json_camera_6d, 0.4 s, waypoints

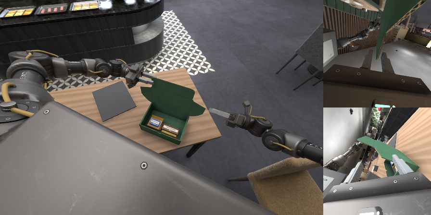R 249 16 611, -92 -33 21, 23 -3 97, 85. L -43 -135 615, 92 33 -20, 39 -77 50, 25. Base. Head 26 58. Camera 748, 0 -53 -85
{"right": {"position": [0.249, 0.016, 0.611], "rotation": [0.318, -0.942, -0.103, 0.232, -0.028, 0.972], "gripper": 0.085}, "left": {"position": [-0.043, -0.135, 0.615], "rotation": [-0.011, 0.541, 0.841, 0.391, -0.772, 0.501], "gripper": 0.025}, "base": [0.000, 0.000, 0.000], "head": [0.453, 1.014]}

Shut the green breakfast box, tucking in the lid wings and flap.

{"right": {"position": [0.249, 0.016, 0.611], "rotation": [0.318, -0.942, -0.103, 0.232, -0.028, 0.972], "gripper": 0.085}, "left": {"position": [-0.044, -0.135, 0.615], "rotation": [-0.011, 0.541, 0.841, 0.391, -0.772, 0.501], "gripper": 0.000}, "base": [0.000, 0.000, 0.000], "head": [0.452, 1.014]}
